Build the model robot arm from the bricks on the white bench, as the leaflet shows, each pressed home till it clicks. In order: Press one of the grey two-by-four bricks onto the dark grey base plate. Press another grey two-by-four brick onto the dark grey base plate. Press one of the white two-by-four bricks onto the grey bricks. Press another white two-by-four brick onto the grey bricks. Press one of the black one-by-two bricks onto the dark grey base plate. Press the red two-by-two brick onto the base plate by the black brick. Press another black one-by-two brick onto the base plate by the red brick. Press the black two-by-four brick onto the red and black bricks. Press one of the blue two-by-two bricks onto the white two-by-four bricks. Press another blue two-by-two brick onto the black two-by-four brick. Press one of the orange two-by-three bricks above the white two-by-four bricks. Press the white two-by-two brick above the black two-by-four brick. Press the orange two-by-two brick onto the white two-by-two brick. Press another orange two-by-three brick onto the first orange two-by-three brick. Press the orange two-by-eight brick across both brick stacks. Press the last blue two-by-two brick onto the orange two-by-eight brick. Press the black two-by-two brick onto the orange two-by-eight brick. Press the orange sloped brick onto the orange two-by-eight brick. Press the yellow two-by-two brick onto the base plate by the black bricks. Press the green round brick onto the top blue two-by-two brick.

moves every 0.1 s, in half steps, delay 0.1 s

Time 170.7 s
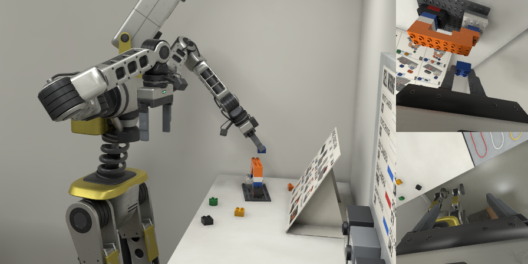C513 R475581615500600500459500409110e426550569 L562632781559581499501500600031e487539812

L480524494
L493520498
L499512501
hold
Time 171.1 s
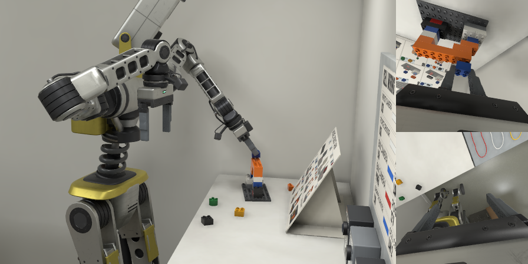C513 R475581615500600500459500409110e426550569 L561635780559581499501500600031e487541813

hold
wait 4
L500502497
L500504497
L500506500
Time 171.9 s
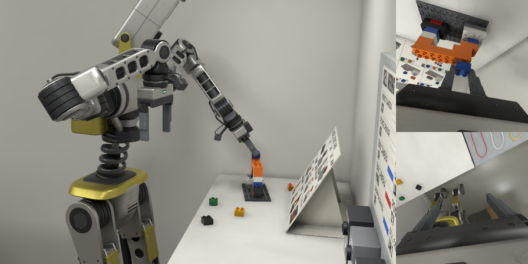C513 R475581615500600500459500409110e426550569 L561636780559581499501500600031e487542813

L501510501
L500514500500500503500
L499518499
L497524500
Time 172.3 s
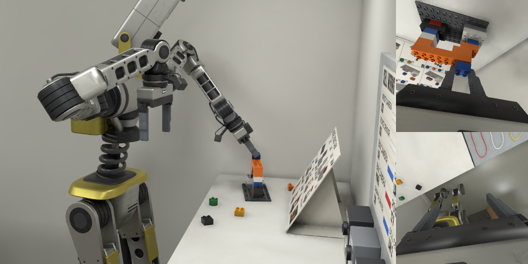C513 R475581615500600500459500409110e426550569 L561637780559581499501500600031e488543813

L497520500
hold
hold
L499510499500500503500
L500502500500500500500
